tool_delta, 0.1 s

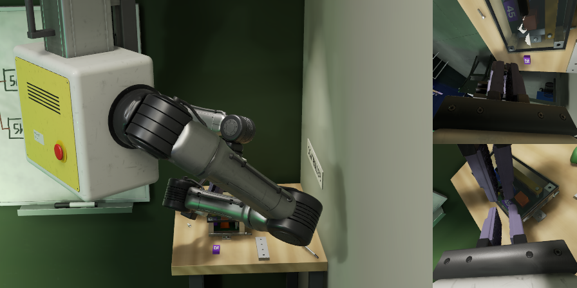R -44 784 1678, 34 51 79, 84 22 -50, 15. L -15 756 1709, -35 91 -21, 84 22 -49, 8. Base. Camera 884, -1 34 94, 100 2 0

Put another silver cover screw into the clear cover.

R477491466500500500500 L496500500494508487493 B500500500
